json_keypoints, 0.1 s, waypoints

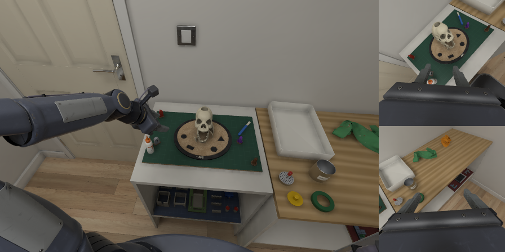R 164 -552 295, 59 -50 -64, -65 -76 -1, 110. L 491 158 260, 52 -35 -78, -75 -63 -21, 56. Base. Head 6 48. Camera 49 8 745, 66 7 -74, 10 -99 0
{"right": {"points": [93.1, -491.8, 371.3, 206.1, -502.7, 295.5, 121.2, -601.1, 294.5]}, "left": {"points": [428.7, 199.3, 353.7, 462.4, 133.6, 251.7, 519.2, 181.5, 268.0]}, "base": [0.0, 0.0, 0.000], "head": [0.104, 0.838]}

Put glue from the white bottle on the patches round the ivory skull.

{"right": {"points": [93.2, -491.6, 371.3, 206.3, -502.5, 295.6, 121.4, -600.9, 294.6]}, "left": {"points": [420.9, 224.4, 280.3, 489.0, 173.7, 187.3, 525.0, 236.6, 210.4]}, "base": [-0.1, 0.0, 0.000], "head": [0.098, 0.838]}
